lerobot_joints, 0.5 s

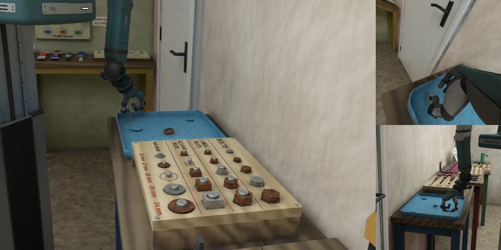R joints -80 84 105 -48 23, 110 453 36, -22 12 -97, 47 88 0, 13, tips 17 27 106, 17 67 108, 6 43 74. Torso joints 906. Base. Camera 817 -826 486, -32 89 -32, 93 36 5
{"j1.pos": -80.3, "j2.pos": 83.7, "j3.pos": 104.9, "j4.pos": -48.2, "j5.pos": 23.4, "grip.pos": 14, "thumb_x.pos": 17.4, "thumb_y.pos": 27.2, "thumb_z.pos": 106.3, "index_x.pos": 17.4, "index_y.pos": 67.0, "index_z.pos": 107.6, "middle_x.pos": 6.3, "middle_y.pos": 43.4, "middle_z.pos": 74.4, "t1.pos": 905.9, "forward.pos": 0.0, "left.pos": 0.0, "turn_left.pos": 0.0}

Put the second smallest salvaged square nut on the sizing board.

{"j1.pos": -80.8, "j2.pos": 86.4, "j3.pos": 101.9, "j4.pos": -47.9, "j5.pos": 24.0, "grip.pos": 14, "thumb_x.pos": 17.3, "thumb_y.pos": 26.5, "thumb_z.pos": 106.9, "index_x.pos": 16.9, "index_y.pos": 67.4, "index_z.pos": 108.0, "middle_x.pos": 6.3, "middle_y.pos": 43.5, "middle_z.pos": 74.6, "t1.pos": 905.8, "forward.pos": 0.2, "left.pos": 0.0, "turn_left.pos": 0.0}
